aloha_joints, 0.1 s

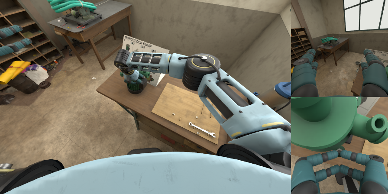R joints 85 -2 -98 62 -108 83 -6, 552 29 189, 26 -16 -95, -29 -95 9, 3, tips 19 -10 108, 19 9 109, -19 5 108, -19 -6 108. L joints -7 48 47 137 -128 60 -83, 477 426 527, 100 4 -7, 3 -99 -14, 112, tips 19 66 131, 19 -66 131, -19 -66 131, -19 66 131. Torso joints 768. Base. Camera 122 -3 674, 53 -4 -84, -8 -100 0
[-0.127, 0.831, 0.823, 2.392, -2.229, 1.044, -1.445, 1.00, 0.019, 0.066, 0.131, 0.019, -0.066, 0.131, -0.019, -0.066, 0.131, -0.019, 0.066, 0.131, 1.490, -0.042, -1.718, 1.089, -1.887, 1.453, -0.110, 0.03, 0.019, -0.010, 0.108, 0.019, 0.009, 0.109, -0.019, 0.005, 0.108, -0.019, -0.006, 0.108, 0.768, 0.000, 0.000, 0.000]

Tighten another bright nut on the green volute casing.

[-0.127, 0.831, 0.823, 2.392, -2.229, 1.043, -1.446, 1.00, 0.019, 0.066, 0.131, 0.019, -0.066, 0.131, -0.019, -0.066, 0.131, -0.019, 0.066, 0.131, 1.494, -0.038, -1.724, 1.095, -1.883, 1.447, -0.180, 0.07, 0.019, -0.013, 0.108, 0.019, 0.012, 0.110, -0.019, 0.008, 0.108, -0.019, -0.009, 0.108, 0.768, 0.000, 0.000, 0.000]
